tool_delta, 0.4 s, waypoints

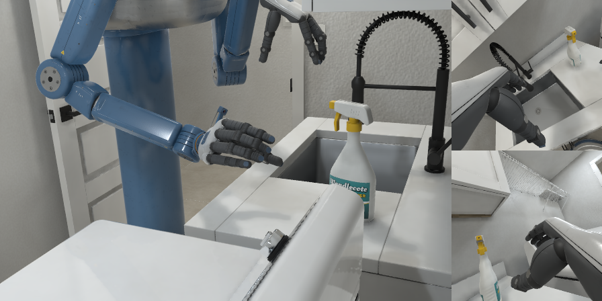R 81 374 1070, 86 24 -45, -22 -62 -76, 110, tips 21 0 176, 30 132 178, 6 132 178, -18 133 173, -38 129 154. L 174 227 1461, 0 100 0, -90 0 43, 136, tips 21 15 175, 30 -148 177, 6 -149 178, -18 -150 173, -40 -147 146. Camera 537, -2 32 95, 100 5 0

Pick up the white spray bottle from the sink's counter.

R512456521488496531499t500500500m500500500r500500500l499505498 L501500500500500500500
